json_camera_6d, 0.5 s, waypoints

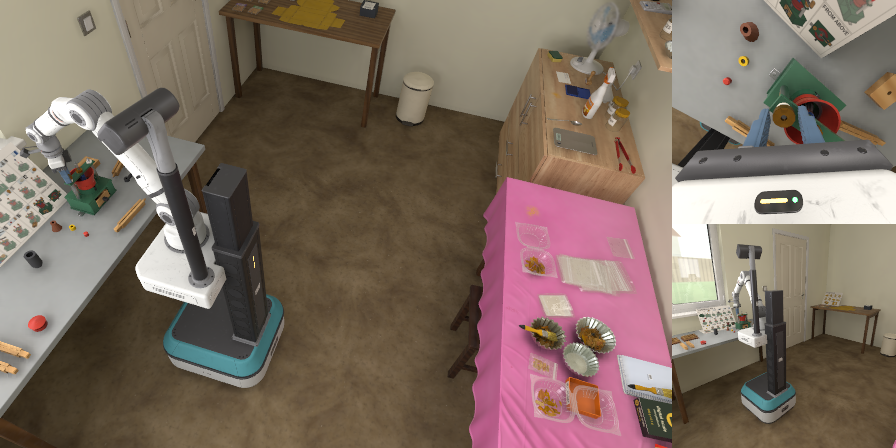R -1065 -188 1683, -6 64 77, -46 -70 55, 37. Base. Camera 1441, 7 -64 -77
{"arm": {"position": [-1.065, -0.188, 1.683], "rotation": [-0.888, 0.315, -0.335, -0.455, -0.702, 0.547], "gripper": 0.037}, "base": [0.000, 0.000, 0.000]}

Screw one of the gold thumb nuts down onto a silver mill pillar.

{"arm": {"position": [-1.064, -0.188, 1.683], "rotation": [-0.037, 0.766, -0.642, -0.997, -0.072, -0.028], "gripper": 0.037}, "base": [0.000, 0.000, 0.000]}
